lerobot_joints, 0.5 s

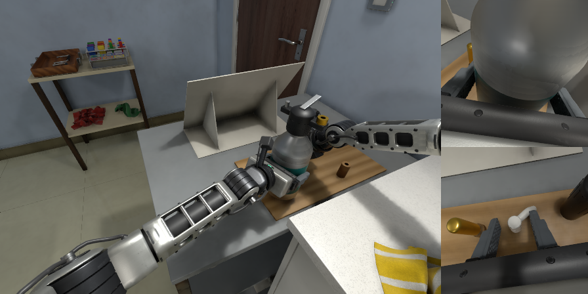R joints 79 59 -111 72 -84 17 -2, 592 -399 834, 64 16 -75, 24 -97 0, 44. L joints 46 -15 -72 59 -153 20 12, 470 -307 898, 43 -84 -34, -89 -46 0, 93. Torso joints 427. Base. Head -15 40. Camera 122 -22 1310, 74 -20 -64, -26 -97 0
{"right_j1.pos": 78.6, "right_j2.pos": 59.1, "right_j3.pos": -111.4, "right_j4.pos": 72.2, "right_j5.pos": -84.1, "right_j6.pos": 17.3, "right_j7.pos": -2.4, "right_grip.pos": 40, "left_j1.pos": 45.7, "left_j2.pos": -15.0, "left_j3.pos": -71.7, "left_j4.pos": 59.2, "left_j5.pos": -152.6, "left_j6.pos": 20.1, "left_j7.pos": 11.8, "left_grip.pos": 85, "t1.pos": 426.8, "forward.pos": 0.0, "left.pos": 0.0, "turn_left.pos": 0.0, "pan.pos": -15.1, "tilt.pos": 40.0}

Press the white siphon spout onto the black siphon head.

{"right_j1.pos": 78.6, "right_j2.pos": 58.9, "right_j3.pos": -111.5, "right_j4.pos": 71.9, "right_j5.pos": -83.7, "right_j6.pos": 17.2, "right_j7.pos": -2.7, "right_grip.pos": 3, "left_j1.pos": 45.6, "left_j2.pos": -15.1, "left_j3.pos": -71.7, "left_j4.pos": 58.9, "left_j5.pos": -152.7, "left_j6.pos": 19.8, "left_j7.pos": 11.7, "left_grip.pos": 76, "t1.pos": 427.6, "forward.pos": 0.0, "left.pos": 0.0, "turn_left.pos": 0.0, "pan.pos": -15.1, "tilt.pos": 40.0}
